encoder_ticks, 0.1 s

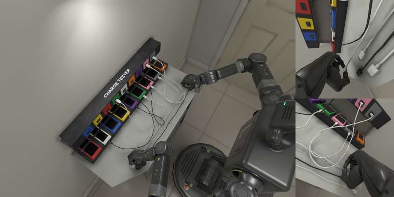R joints 62 64 -68 125 43 -74 64, 449 -256 39, 0 0 -100, 100 -5 0, 0, tips 17 38 106, 19 53 108, 6 44 63, -10 43 56, -22 42 51. L joints 75 55 -92 121 21 -103 51, 452 342 44, -2 71 -71, -100 -3 0, 5, tips 18 -33 106, 18 -60 108, 7 -45 62, -10 -43 56, -22 -42 51. Torso joints 278. Base. Camera 307 402 1049, 27 -39 -88, -83 -56 -1
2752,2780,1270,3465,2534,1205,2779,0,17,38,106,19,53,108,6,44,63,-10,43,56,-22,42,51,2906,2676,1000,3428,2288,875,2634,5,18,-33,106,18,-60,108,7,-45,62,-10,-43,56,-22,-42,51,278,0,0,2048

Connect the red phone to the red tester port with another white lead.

2735,2846,1277,3588,2531,1173,2835,0,18,43,103,20,48,105,6,45,63,-11,43,55,-21,41,52,2916,2711,990,3534,2301,810,2663,0,18,-37,105,19,-55,106,7,-45,62,-10,-44,55,-21,-41,52,278,0,0,2048
